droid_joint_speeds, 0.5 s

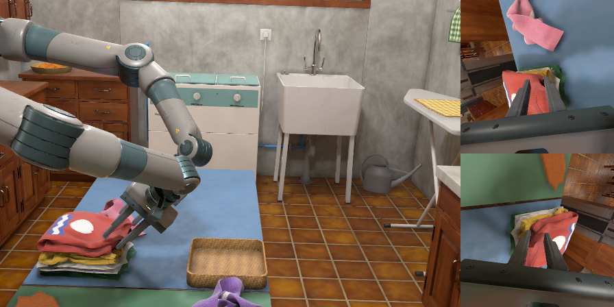R joints 76 27 -106 76 -57 84 -40, 502 -125 887, -64 22 -73, -74 5 67, 32. L joints 84 0 -127 58 -43 86 131, 513 7 888, -67 5 -74, 74 -5 -67, 32. Torso joints 810. Base. Camera 776 -1295 1476, 0 96 -30, 100 1 3

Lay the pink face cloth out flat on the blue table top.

[0.04, -0.09, 0.04, -0.25, 0.04, 0.15, -0.10, 0.75, -0.02, -0.09, 0.02, -0.35, 0.01, 0.22, -0.15, 0.75, 0.000, 0.000, 0.000, 0.000]
